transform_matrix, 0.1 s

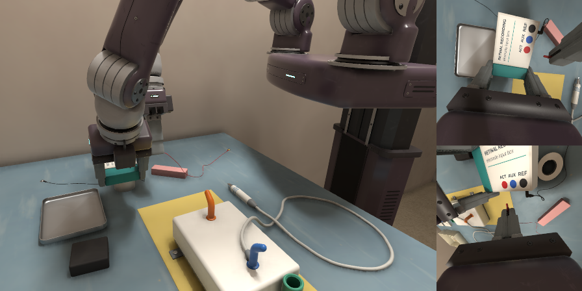R 452 101 117, -11 33 -94, 30 -89 -35, 3. L 515 166 92, 15 -45 -88, -95 -32 0, 65. Base. Camera 403 659 343, -14 -92 -36, -99 14 4
right matrix: 0.947 0.301 -0.112 0.452 0.321 -0.887 0.332 0.101 0.001 -0.350 -0.937 0.117; gripper: 0.003
left matrix: 0.279 -0.949 0.147 0.515 -0.833 -0.315 -0.454 0.166 0.478 0.004 -0.879 0.092; gripper: 0.065
base: 0.000 0.000 0.000

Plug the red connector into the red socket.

right matrix: 0.948 0.297 -0.111 0.456 0.317 -0.888 0.332 0.101 0.000 -0.350 -0.937 0.114; gripper: 0.000
left matrix: 0.279 -0.949 0.148 0.515 -0.832 -0.315 -0.456 0.166 0.479 0.004 -0.878 0.092; gripper: 0.055
